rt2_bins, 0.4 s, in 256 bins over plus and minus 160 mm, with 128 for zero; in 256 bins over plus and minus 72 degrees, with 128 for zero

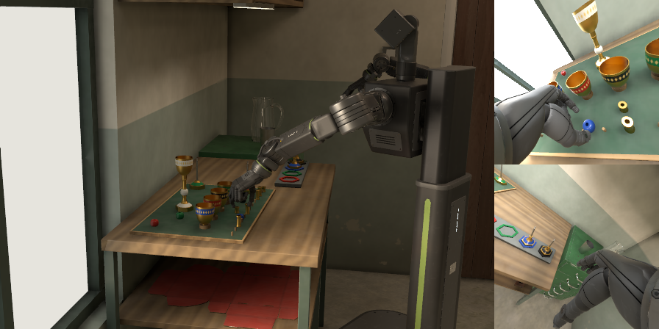R 441 -339 1030, 0 0 -100, 97 26 0, 81, tips 13 -10 103, 18 89 104, 3 90 105, -11 90 102, -24 88 86. L 298 535 824, 13 -9 -99, -59 -81 0, 22, tips 13 -15 104, 13 -63 105, 6 -36 63, -9 -34 55, -18 -33 50. Base. Camera -925 1950 1394, 63 -74 -23, -76 -65 1

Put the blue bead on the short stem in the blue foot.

0 128 128 128 128 128 128 0 128 128 128 128 128 128 128 128 128 128 128 128 128 128 128 124 132 125 128 128 128 186 128 128 128 128 128 128 128 128 128 128 128 128 128 128 128 128 128 128
